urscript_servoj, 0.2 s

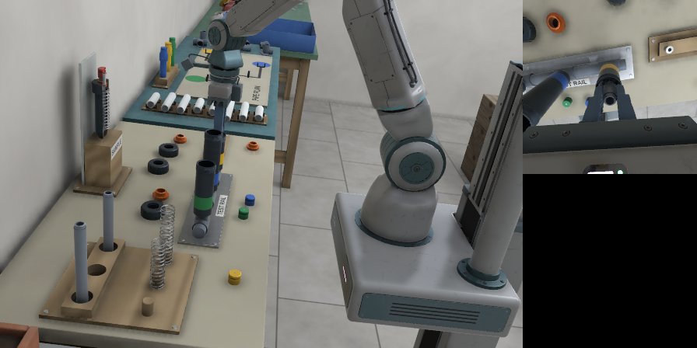R joints 4 24 -32 110 16 51 -38, 457 -230 973, 0 0 -100, -11 -99 0, 18. Torso joints 504. Camera 390 1003 1469, -3 -90 -44, -99 -2 12
servoj([0.0668, 0.4111, -0.5649, 1.9227, 0.2797, 0.8887, -0.6672])
rq_move(214)
set_torso([0.504])

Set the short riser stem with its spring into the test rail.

servoj([0.0682, 0.4160, -0.5622, 1.9255, 0.2823, 0.8798, -0.6680])
rq_move(227)
